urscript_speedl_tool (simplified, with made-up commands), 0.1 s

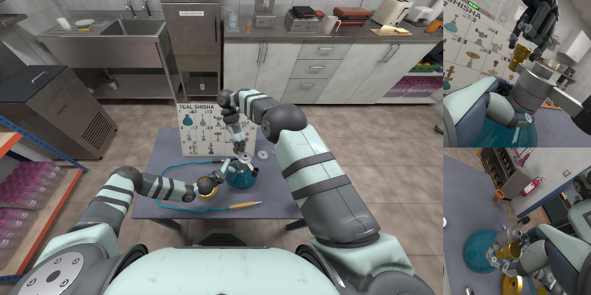R 72 521 377, 0 100 0, 45 0 -89, 31, tips 13 9 104, 12 69 105, 5 37 63, -8 33 55. L 99 611 325, 97 22 9, 9 0 -100, 50, tips 14 -11 105, 18 -71 106, 4 -76 105, -11 -86 102. Base. Head 0 55. Camera 1458, 0 82 57, 100 0 0

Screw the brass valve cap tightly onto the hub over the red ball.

right: speedl(in_tool([0.000, 0.000, 0.000, -0.01, 0.00, -0.61]), a=5)
right: rq_move(157)
right: set_thumb([0.000, 0.000, 0.000])
right: set_index([0.000, 0.000, 0.000])
right: set_middle([0.000, 0.000, 0.000])
right: set_ring([0.000, 0.000, 0.000])
left: speedl(in_tool([0.000, 0.000, 0.000, 0.00, 0.00, 0.00]), a=5)
left: rq_move(144)
left: set_thumb([0.000, 0.000, 0.000])
left: set_index([0.000, 0.000, 0.000])
left: set_middle([0.000, 0.000, 0.000])
left: set_ring([0.000, 0.000, 0.000])
set_base([0.000, 0.000, 0.00])
set_head([0.00, 0.00])
